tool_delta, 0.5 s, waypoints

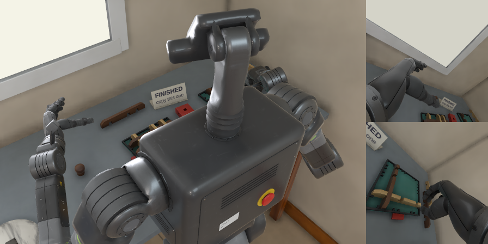R 301 939 1174, 18 93 33, -34 -25 91, 18, tips 15 30 124, 24 63 125, 6 63 125, -10 40 66, -21 39 60. L -305 779 852, 53 22 82, 81 13 -57, 96, tips 15 12 123, 21 -106 124, 4 -106 125, -13 -107 122, -28 -104 102. Base. Camera 1057, 1 69 72, 100 -2 0

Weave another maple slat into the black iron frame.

R475481502502488571501t500499500i499500500r500500500l500499500 L500500500 B501500500
